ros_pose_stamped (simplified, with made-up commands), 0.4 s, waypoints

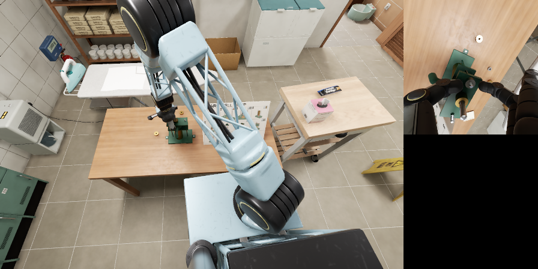R 618 309 1010, 20 5 -98, 93 30 21, 30, tips 0 -28 157, 30 117 164, 0 26 160, -30 119 162. Base. Camera 6 194 1881, 49 -7 -87, -15 -99 0
pose: {position: {x: 0.6183, y: 0.3088, z: 1.0099}, orientation: {x: 0.585, y: 0.805, z: 0.080, w: 0.066}}
gripper: {position: 0.0298}
thumb: {thumb_x: 0.0000, thumb_y: -0.0275, thumb_z: 0.1573}
index: {index_x: 0.0303, index_y: 0.1170, index_z: 0.1637}
middle: {middle_x: 0.0000, middle_y: 0.0256, middle_z: 0.1599}
ring: {ring_x: -0.0303, ring_y: 0.1189, ring_z: 0.1618}
base: {forward: 0.0000, left: 0.0000, turn_left: 0.000}

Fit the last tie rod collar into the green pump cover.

pose: {position: {x: 0.6219, y: 0.3080, z: 1.0579}, orientation: {x: 0.585, y: 0.805, z: 0.080, w: 0.067}}
gripper: {position: 0.0304}
thumb: {thumb_x: 0.0000, thumb_y: -0.0280, thumb_z: 0.1585}
index: {index_x: 0.0303, index_y: 0.1243, index_z: 0.1568}
middle: {middle_x: 0.0000, middle_y: 0.0264, middle_z: 0.1598}
ring: {ring_x: -0.0303, ring_y: 0.1242, ring_z: 0.1566}
base: {forward: 0.0001, left: 0.0000, turn_left: 0.000}
